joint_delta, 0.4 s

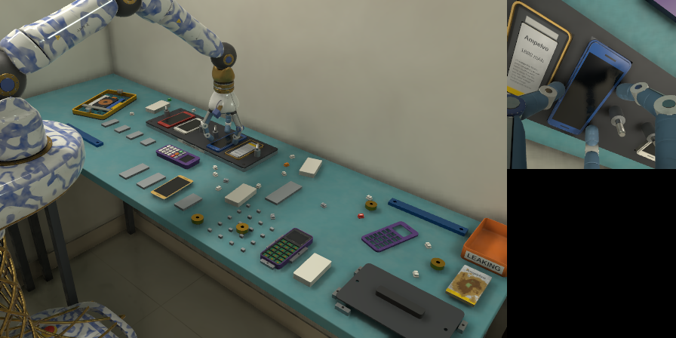R joints 6 61 -14 71 17 49 -112, 627 -130 837, 2 1 -100, 2 100 1, 68, tips 0 -44 147, 35 21 146, -35 21 147. Torso joints 581. Base. Camera -365 -1036 1516, 67 53 -51, 63 -77 2

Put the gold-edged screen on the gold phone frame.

R500500500500500500500505t500499500i503501500m497502500 B500500500
